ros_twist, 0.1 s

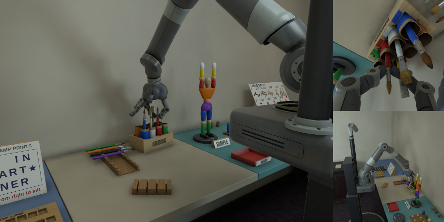R 689 122 163, 33 -23 -91, 67 74 6, 7, tips 0 -17 176, 30 118 163, 0 14 178, -30 118 162. Base. Camera -312 593 403, 87 -45 -20, -46 -89 0

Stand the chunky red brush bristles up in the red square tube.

twist: {linear: {x: 0.000, y: 0.000, z: 0.000}, angular: {x: 0.00, y: 0.00, z: 0.00}}
gripper: {position: 0.005}
thumb: {thumb_x: 0.000, thumb_y: 0.000, thumb_z: 0.000}
index: {index_x: 0.000, index_y: -0.011, index_z: 0.018}
middle: {middle_x: 0.000, middle_y: 0.000, middle_z: 0.000}
ring: {ring_x: 0.000, ring_y: 0.000, ring_z: 0.000}
cmd_vel: {linear: {x: 0.000, y: 0.000}, angular: {z: 0.00}}
